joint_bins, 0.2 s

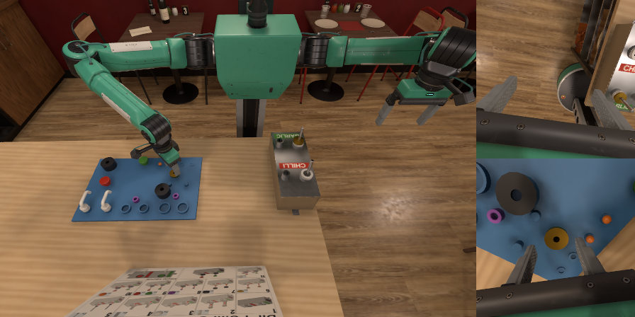R joints 114 63 -123 120 -87 74 -81, 487 -326 64, 0 0 -100, -72 -70 0, 57. L joints 118 67 -91 104 -72 111 -139, 501 400 317, 0 0 -100, 0 -100 0, 110. Torso joints 605. Base. Camera 987 -64 758, -62 -1 -79, -1 100 -1

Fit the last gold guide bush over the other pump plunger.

122 127 126 127 123 123 129 132 128 128 128 128 128 128 128 255 128 128 128 128
